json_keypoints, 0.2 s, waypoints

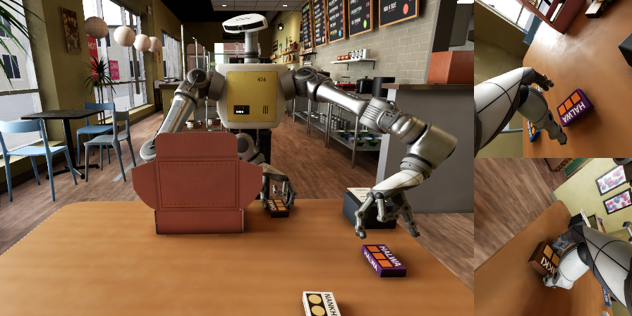R 519 57 769, 34 2 -94, -6 100 0, 53, tips 13 17 134, 25 87 136, 7 87 135, -11 43 66. L 810 273 835, 34 0 -94, 0 100 0, 104, tips 9 10 133, 26 -113 135, 7 -112 136, -11 -44 71. Base. Camera 1420 -93 1193, -96 2 -28, 2 100 0
{"right": {"points": [478.6, 54.6, 882.2, 521.1, 21.1, 769.0, 516.7, 93.9, 769.3], "thumb": [13.1, 17.5, 134.0], "index": [25.2, 86.7, 135.5], "middle": [7.3, 86.6, 135.3], "ring": [-10.9, 43.3, 66.0]}, "left": {"points": [769.2, 273.4, 947.9, 809.5, 335.0, 834.8, 809.9, 211.3, 835.2], "thumb": [8.7, 10.5, 132.9], "index": [25.9, -112.7, 134.5], "middle": [7.0, -112.4, 135.6], "ring": [-11.0, -43.6, 70.8]}, "base": [0.0, 0.0, 0.000]}

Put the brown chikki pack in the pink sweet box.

{"right": {"points": [483.1, 46.2, 909.7, 525.1, 18.9, 796.8, 521.6, 77.8, 796.7], "thumb": [13.1, 31.4, 132.0], "index": [25.1, 78.2, 134.9], "middle": [7.0, 78.7, 134.1], "ring": [-10.9, 44.3, 63.0]}, "left": {"points": [769.4, 272.4, 948.2, 809.6, 334.2, 835.1, 810.1, 210.5, 835.4], "thumb": [9.0, 10.7, 133.0], "index": [26.0, -112.9, 134.5], "middle": [7.0, -112.1, 135.5], "ring": [-11.0, -43.9, 70.0]}, "base": [-0.3, 0.7, -0.001]}
